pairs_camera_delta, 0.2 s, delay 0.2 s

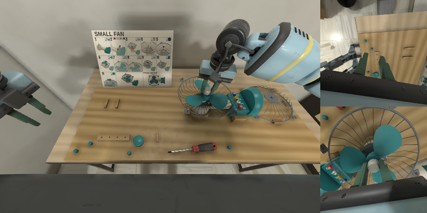R 199 -68 482, 1 58 82, -96 -22 16, 29. L -353 30 335, 0 58 82, 30 -78 55, 29. Base. Head 0 55. Camera 517, 0 -58 -82

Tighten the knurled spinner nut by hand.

R: position x=+0 y=-1 z=+1 rotation rx=-0.1 ry=+31.6 rz=+45.7 grip=-28 | L: position x=+0 y=+0 z=+0 | base forward=+0 left=+0 turn_left=+0.0
